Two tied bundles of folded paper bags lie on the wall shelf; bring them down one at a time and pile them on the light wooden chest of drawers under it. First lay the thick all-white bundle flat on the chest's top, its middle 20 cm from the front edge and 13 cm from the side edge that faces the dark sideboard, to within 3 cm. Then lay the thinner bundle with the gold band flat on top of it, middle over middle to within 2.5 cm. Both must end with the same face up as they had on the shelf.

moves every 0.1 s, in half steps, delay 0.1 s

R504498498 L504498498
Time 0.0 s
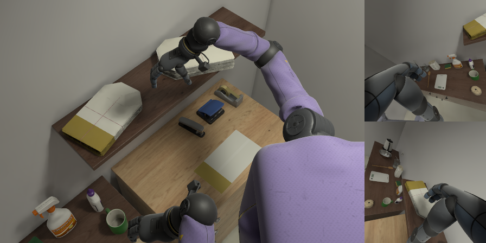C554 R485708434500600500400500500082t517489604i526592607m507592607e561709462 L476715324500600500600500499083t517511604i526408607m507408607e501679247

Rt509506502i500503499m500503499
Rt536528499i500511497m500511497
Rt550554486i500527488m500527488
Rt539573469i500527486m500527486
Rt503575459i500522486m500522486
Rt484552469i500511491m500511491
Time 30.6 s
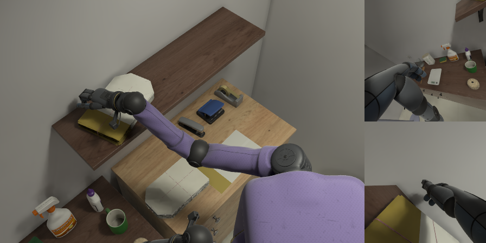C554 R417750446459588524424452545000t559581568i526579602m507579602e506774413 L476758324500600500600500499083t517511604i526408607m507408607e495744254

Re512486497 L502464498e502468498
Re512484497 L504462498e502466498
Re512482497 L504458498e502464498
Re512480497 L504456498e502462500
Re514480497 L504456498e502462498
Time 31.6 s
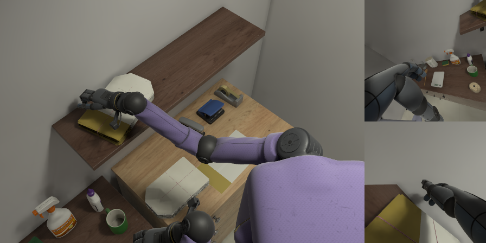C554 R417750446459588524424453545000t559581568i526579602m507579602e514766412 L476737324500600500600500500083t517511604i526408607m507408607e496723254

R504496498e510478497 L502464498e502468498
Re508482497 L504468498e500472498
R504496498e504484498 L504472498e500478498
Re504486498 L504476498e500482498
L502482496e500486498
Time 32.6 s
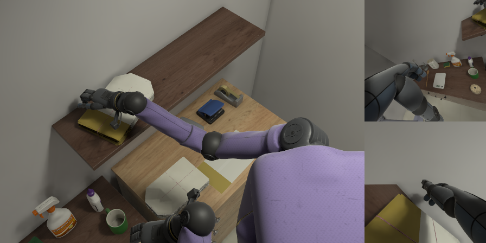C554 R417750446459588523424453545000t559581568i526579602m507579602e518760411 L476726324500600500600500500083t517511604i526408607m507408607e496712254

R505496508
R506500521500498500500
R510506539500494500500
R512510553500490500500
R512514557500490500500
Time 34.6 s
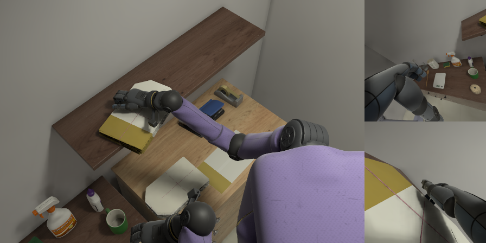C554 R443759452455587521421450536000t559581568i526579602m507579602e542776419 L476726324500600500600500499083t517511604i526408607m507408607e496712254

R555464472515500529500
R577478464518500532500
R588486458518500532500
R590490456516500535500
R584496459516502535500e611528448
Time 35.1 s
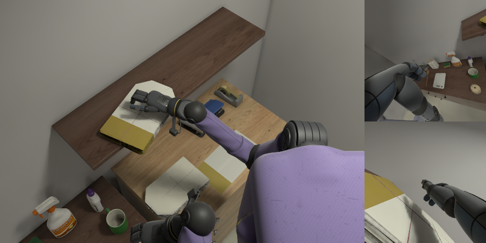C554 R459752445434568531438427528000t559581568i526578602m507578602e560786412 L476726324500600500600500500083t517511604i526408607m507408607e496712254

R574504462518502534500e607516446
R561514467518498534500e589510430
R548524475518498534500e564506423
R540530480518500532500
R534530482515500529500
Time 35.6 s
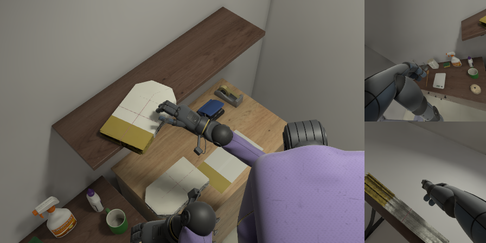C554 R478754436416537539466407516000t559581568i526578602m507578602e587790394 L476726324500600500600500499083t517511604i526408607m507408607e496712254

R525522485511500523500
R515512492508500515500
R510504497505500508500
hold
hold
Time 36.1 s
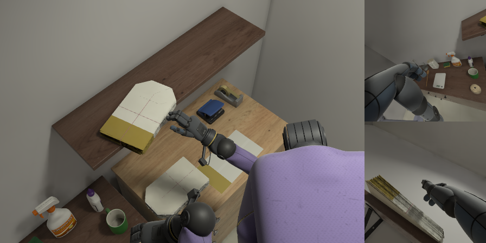C554 R483759434411518542484402507000t559581568i526578602m507578602e592790384 L476726324500600500600500499083t517511604i526408607m507408607e496712254

R502498498
Rt500499501
Rt508489507i500502501m500502501
Rt509464523i500506503m500506503
Rt492439534i500511504m500510504
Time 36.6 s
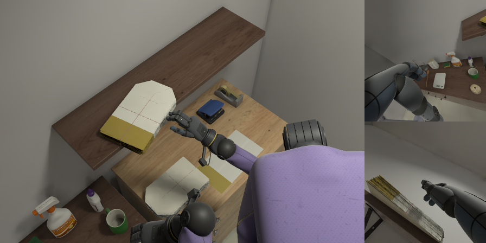C554 R483759434411518542484402507000t560579569i526579602m507579602e592790384 L476726324500600500600500499083t517511604i526408607m507408607e496712254

Rt458423530i500511503
Rt452439516i500508502m500507502
Rt463466503i500504501m500504501
Rt483484497
Rt493493498
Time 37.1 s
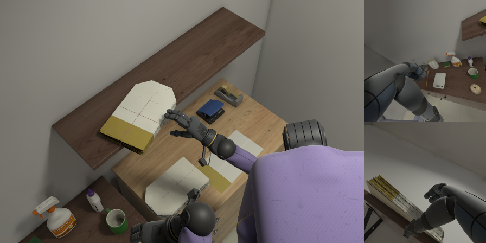C554 R483759434411518542484402507080t524496606i526591606m507591606e592790384 L476726324500600500600500500083t517511604i526408607m507408607e496712254

Rt497506500i500494500m500494500
R494498501t498508501i500489500m500489500
R486498503i500495500m500495500
R475498507500502500500i500495500m500495500e471504511
R465498508t500504500m500499500e461506512
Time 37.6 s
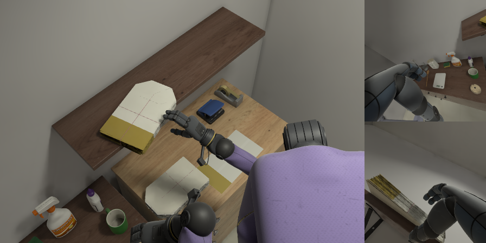C554 R481759434411518542484402507071t517498606i526584607m507584607e590790384 L476726324500600500600500500083t517511604i526408607m507408607e496712254

R461498508500504500500t500514501i500490500m500495500e455506511
R461500508t500504500i500496500m500498500e456504507
R471500507500502500500t500496500i500500499e464502504
R482498504i500502500m500502500
R494496501
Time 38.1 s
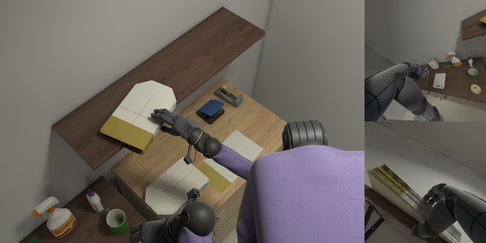C554 R471759437412518545484402508060t517504606i526580607m507580607e579791387 L476726324500600500600500499083t517511604i526408607m507408607e496712254

hold
hold
hold
hold
Rt500503500i500495500m500495500
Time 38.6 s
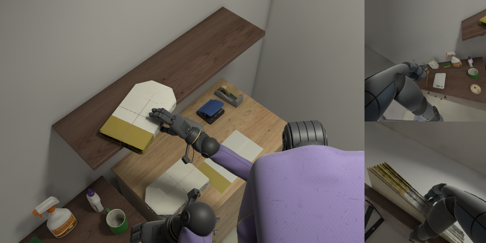C554 R470759437412518545484402508067t517499606i526581607m507581607e578791387 L476726324500600500600500499083t517511604i526408607m507408607e496712254

hold
Ri500495500m500495500
Rt500502500i500495500m500495500
Rt500502500i500495500m500495500
Rt500502500i500495500m500495500
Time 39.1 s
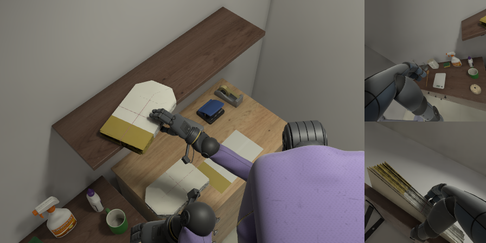C554 R470759437412518545484402508058t517502606i526575607m507575607e578791387 L476726324500600500600500500083t517511604i526408607m507408607e496712254

Rt500502500i500495500m500495500
Rt500502500i500495500m500495500
Rt500502500i500495500m500495500
Rt500502500i500495500m500495500
Rt500502500i500495500m500495500
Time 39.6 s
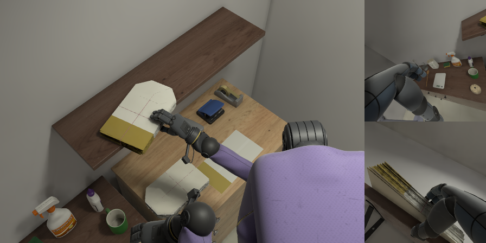C554 R470759437412518545484402508047t517505606i526568607m507568607e578791387 L476726324500600500600500500083t517511604i526408607m507408607e496712254

Rt500503500i500498500m500495500
Ri500501500m500500499
Rt500503500i500501500
Rt500503500
Rt500504500
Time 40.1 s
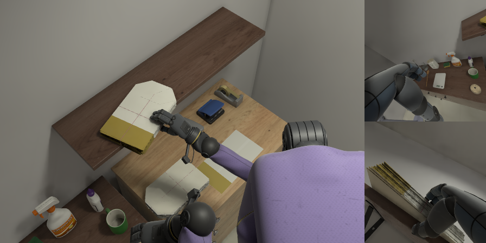C554 R470759437412518545484402508042t517508606i526566607m507566607e578791387 L476726324500600500600500499083t517511604i526408607m507408607e496712254

Rt500504499
Rt500505499
Rt500505500
Rt500505500
Rt500504500
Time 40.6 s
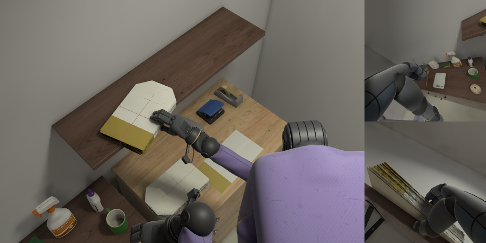C554 R470759437412518545484402508036t517514605i526566606m507566606e578791387 L476726324500600500600500500083t517511604i526408607m507408607e496712254

Rt500504500
Rt500504500
Rt499504500
Rt499504500
Rt500504500
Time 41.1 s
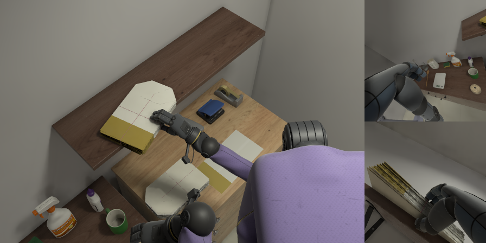C554 R470759437412518545484402508030t517520606i526566606m507566606e578791387 L476726324500600500600500500083t517511604i526408607m507408607e496712254

Rt501511497i500491498m500495499
Rt502523492i500482495m500490498
Rt504532486i500476491m500487497
hold
Rt504531486i500477490m500487496e503500510
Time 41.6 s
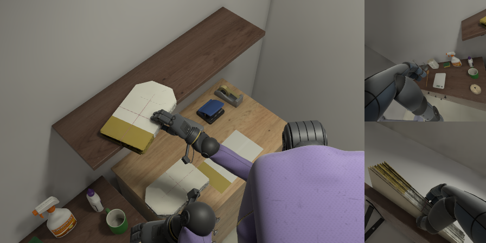C554 R470759437412518545484402508022t517524605i526563606m507563606e578791387 L476726324500600500600500500083t517511604i526408607m507408607e496712254

Ri500477490
Re503500514
Re506498515
Re506498515
Re504498518
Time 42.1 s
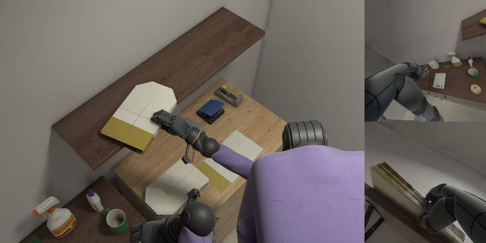C554 R470759437412518545484402508019t517527604i526561606m507561606e580791390 L476726324500600500600500499083t517511604i526408607m507408607e496712254

Re504498518
Re506498519
Re506498521
R502494500e507496523
Re507494527
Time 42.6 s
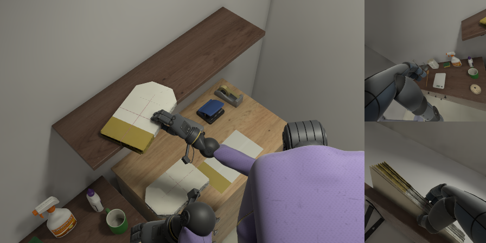C554 R470759437412518545484402508019t517527604i526561606m507561606e582791395 L476726324500600500600500499083t517511604i526408607m507408607e496712254

Re510494533
R504496498500500502500e510492539
Re511488547
Re510484555
Re509480561
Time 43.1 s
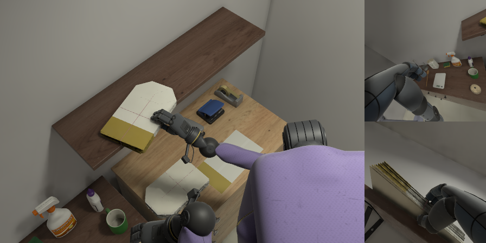C554 R470759437412517544485402508018t517527604i526561606m507561606e585788405 L476726324500600500600500500083t517511604i526408607m507408607e496712254

R502492498502500500500e506478558
R504486498502502502500e502484534
R506478495
R513468487502502504500
R523464473503504506500
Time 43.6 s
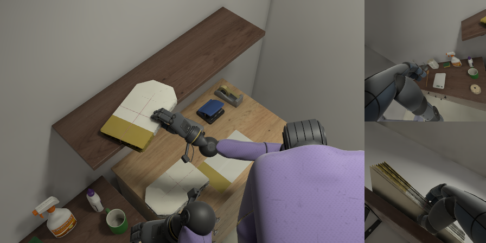C554 R470758437413517545485401508018t517527604i526561606m507561606e587784416 L476726324500600500600500499083t517511604i526408607m507408607e496712254

R541472455502508504500
R556482438502514502500
R566492424502518502500e545504451
R570496418502518502500e551494470
R568504422502518502500e546490481
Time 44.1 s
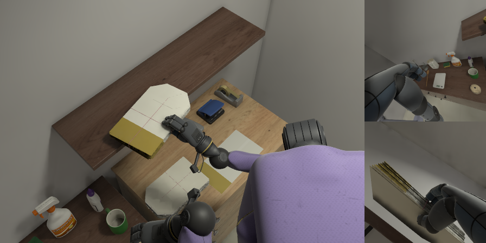C554 R482752424417515554488401508018t517527604i526561606m507561606e595787404 L476726324500600500600500500083t517511604i526408607m507408607e496712254

R563516433500518500500e538488494
R551540450500514498500e530490501
R537562468498512496500t503528487m500488496e523492493
R524580481495508494500e513496495
R515582490495506494500e503496506
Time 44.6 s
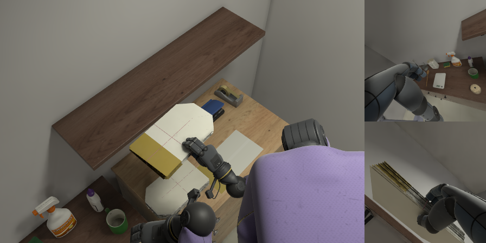C554 R498761410427517566487402512018t517527604i526561606m507561606e606784400 L476726324500600500600500499083t517511604i526408607m507408607e496712254

R510562497496504496500e494498515
R508538499498504498500e495500511
R506516499500502498500
R504502498
L504496498
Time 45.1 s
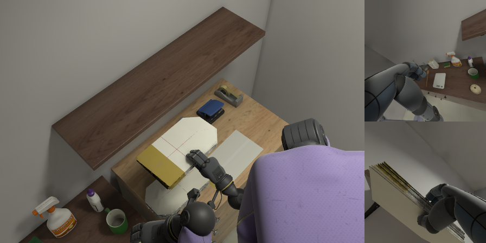C554 R500777409430523568484403516018t517527604i526561606m507561606e606783402 L476726324500600500600500499083t517511604i526408607m507408607e496712254

hold
hold
R502504498e498510500 L502506498e500510498
R502516498e498522500 L502518498e500522498
R502530500e498534500 L504532498e500534500
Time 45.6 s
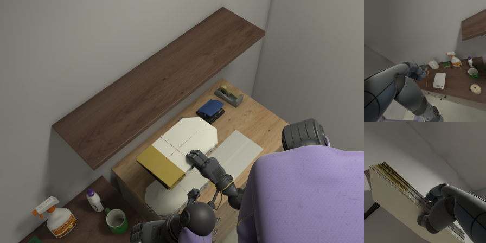C554 R500777409430523568484403516018t517527604i526561606m507561606e606784402 L476726324500600500600500499083t517511604i526408607m507408607e496713254

R502540500t504527488e498540500 L504540498e500542498
R504550498e498542500 L502550498e500548496
R504544498e498542500 L502546500e500546498
R502540498e498542500 L504542500e498544498
R502538500e498540500 L504538498e498540498
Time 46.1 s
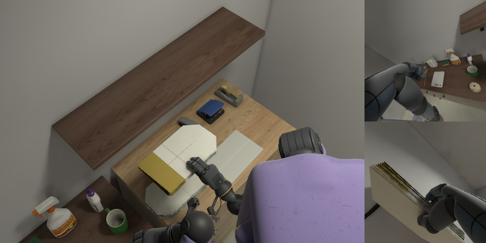C554 R500790409430523568484403516018t517527604i526561606m507561606e606794402 L476739324500600500600500500083t517511604i526408607m507408607e496724254

R502534498e498540500 L504534498e498538498
R502536498e498540500 L502536498e498538498
R504538498e498540500 L502538500e498540498
R504536500e500540500 L504536500e498538498
R502534500e500540500 L504536498e498538498
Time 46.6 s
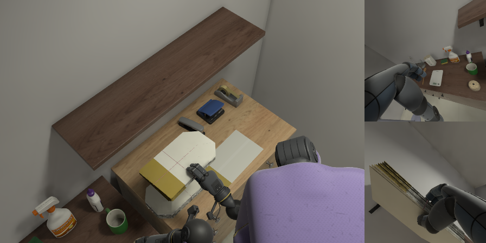C554 R500801409430523568484403516018t517527604i526561606m507561606e606805402 L476750324500600500600500500083t517511604i526408607m507408607e496735254

R502536498e498540500 L504538498e498540498
R502536498e498540500 L502538498e498538498
R502532498e498540502 L502532500e496536500
R504520500e500536502 L504520498e496528500
R504508500e500520500 L504508498
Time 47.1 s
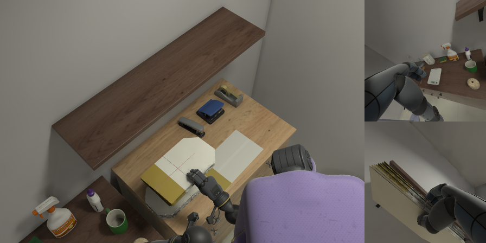C554 R500812409430523568484403516018t517527604i526561606m507561606e606816402 L476761324500600500600500499083t517511604i526408607m507408607e495746254

hold
hold
R502498498
hold
hold
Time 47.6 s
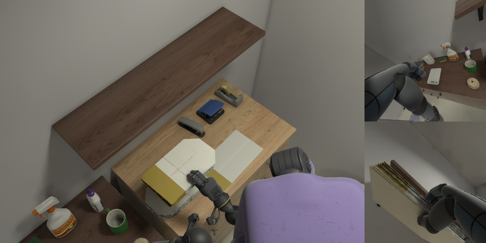C554 R500813409430523568484403516018t517527604i526561606m507561606e606819402 L476762324500600500600500499083t517511604i526408607m507408607e495747254

R500510502
R496526504
R491552511498500500500
R488578517496500498500
R486594522494502499500
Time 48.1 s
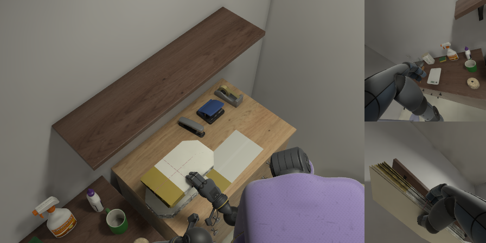C554 R498820410430523568483403516018t517527604i526561606m507561606e604820402 L476762324500600500600500499083t517511604i526408607m507408607e495747254

R484600522494502499500e458516501
R482600522494500499500e450516501
R482600522496500498500e447516496
R486592518496502498500e447516490
R490582515496502498500
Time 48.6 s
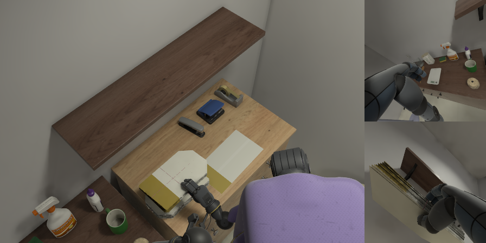C554 R493848417431528567482404521018t517527604i526561606m507561606e592824402 L476762324500600500600500500083t517511604i526408607m507408607e495747254

R491566511
R494550505
R498534502t505527488i500477490m500487496
R500520502
R502508500
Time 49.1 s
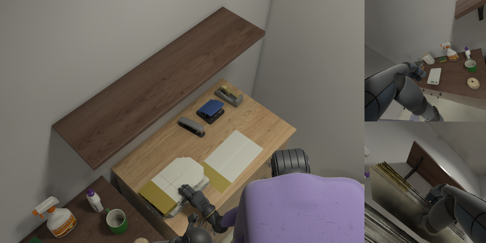C554 R490865420432529567482404523018t517527604i526561606m507561606e580827398 L476762324500600500600500500083t517511604i526408607m507408607e495747254

hold
R502496498500500500500
hold
R502496500500500500500
hold
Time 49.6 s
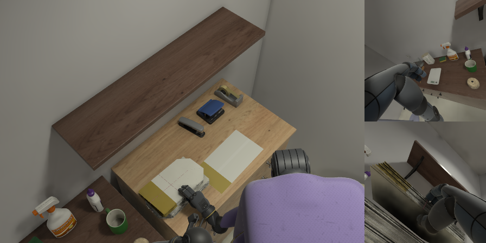C554 R489867420432530567481405523018t517527604i526561606m507561606e579827398 L476762324500600500600500499083t517511604i526408607m507408607e495747254

Rt502517494i500486494m500492497
Rt500503499i500497499m500499499
R502494498t500498500i500502500m500502500
Rt500497500i500504500m500504500
R502494500t500491500i500508500m500508500
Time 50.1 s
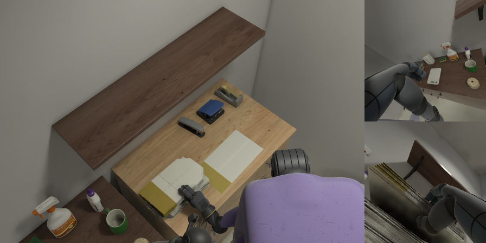C554 R489867420432530567481405523023t517524605i526562606m507562606e579827398 L476762324500600500600500499083t517511604i526408607m507408607e495747254

R502492500t500481500i500515500m500516500
R502492500t500480500i500509500m500510500
R502494500t500483499m500504500
R502494498t500490499
R502494498
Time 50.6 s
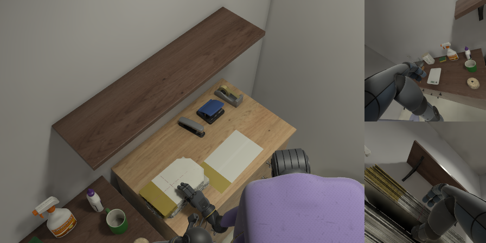C554 R489865420432530567481405523058t517502605i526575606m507575606e580827398 L476762324500600500600500499083t517511604i526408607m507408607e495747254

R504496498t500499500
R508496495t500501500
R513496489t500504501
R518496482t500505501
R522496478t500506501
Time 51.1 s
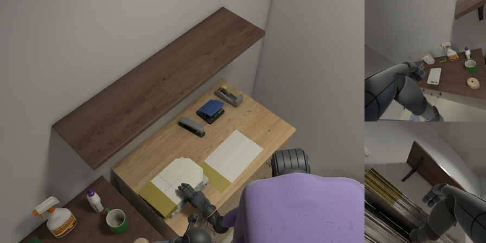C554 R491865419432530567481405523059t517500605i526575606m507575606e582826398 L476762324500600500600500499083t517511604i526408607m507408607e495747254

R523496475t500506500
R527490471498500498500t500506500
R535478466497500492500e543490507
R536472464497500488500t500501500e546486519
R531474469495500490500e541488512
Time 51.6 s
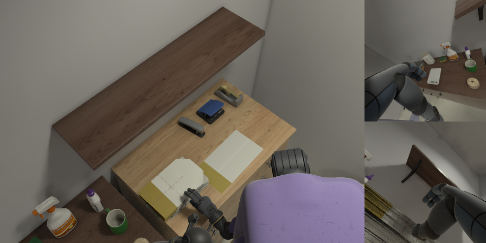C554 R498863411433533566479406525052t517507605i526575606m507575606e590825397 L476762324500600500600500499083t517511604i526408607m507408607e495747254

R522480478497500494500t500499500
R511488489500498496500
hold
hold
hold
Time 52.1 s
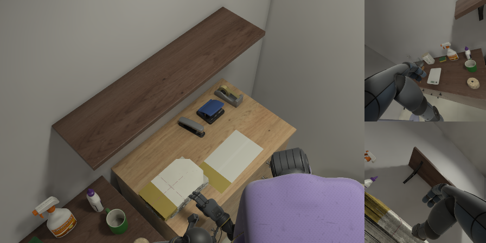C554 R503859406434538565473408527052t517507605i526575606m507575606e597823399 L476762324500600500600500500083t517511604i526408607m507408607e495747254

R502498500
hold
R502498502
hold
hold
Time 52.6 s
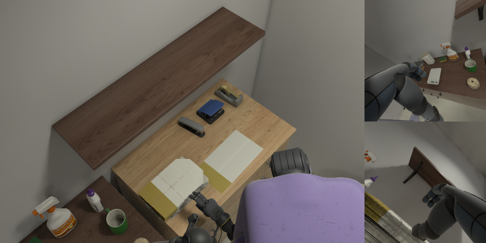C554 R503859407434538565473408527052t517507605i526575606m507575606e597823399 L476762324500600500600500499083t517511604i526408607m507408607e495747254

hold
R504488498t500491500i500508500m500508500
R507476493t500483499i500517500m500516500
R511458489t500484499
R513440487i500510500m500510500
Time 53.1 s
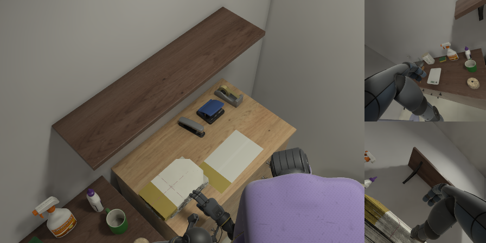C554 R503857406434538565472408527067t517499605i526582607m507582607e598823399 L476762324500600500600500499083t517511604i526408607m507408607e495747254

R516430484
R516426482
R516428482e527486505
R514436484
R511452491
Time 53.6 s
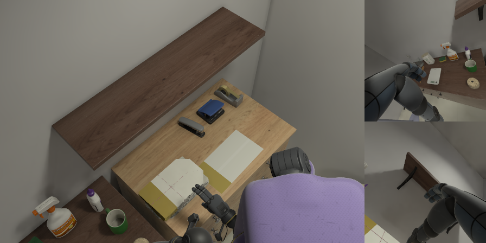C554 R507839402435539565472408527082t517489604i526592607m507592607e608819400 L476762324500600500600500499083t517511604i526408607m507408607e495747254

R507470493
R506484495
hold
hold
hold
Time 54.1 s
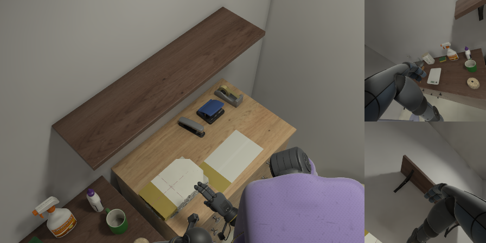C554 R509832401435539565472408527082t517489604i526592607m507592607e611817400 L476762324500600500600500499083t517511604i526408607m507408607e495747254

hold
hold
hold
hold
hold
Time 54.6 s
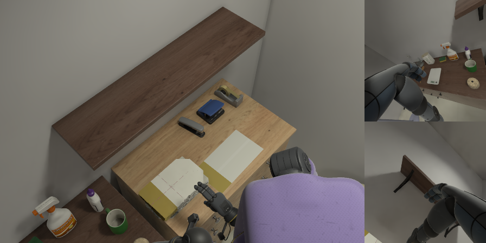C554 R509832401434538565473408527082t517489604i526592607m507592607e611817400 L476762324500600500600500500083t517511604i526408607m507408607e495747254

hold
hold
hold
hold
hold
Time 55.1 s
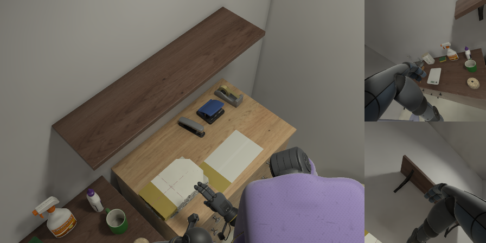C554 R509832401434538565473408527082t517489604i526592607m507592607e611817400 L476762324500600500600500499083t517511604i526408607m507408607e495747254

hold
hold
hold
hold
hold
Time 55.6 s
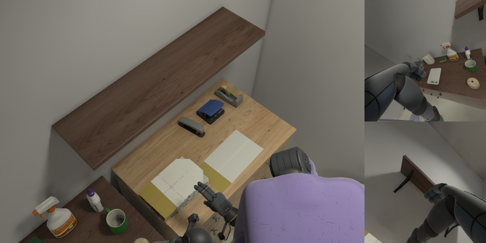C554 R509832401434538565473408527082t517489604i526592607m507592607e611817400 L476762324500600500600500499083t517511604i526408607m507408607e495747254

done
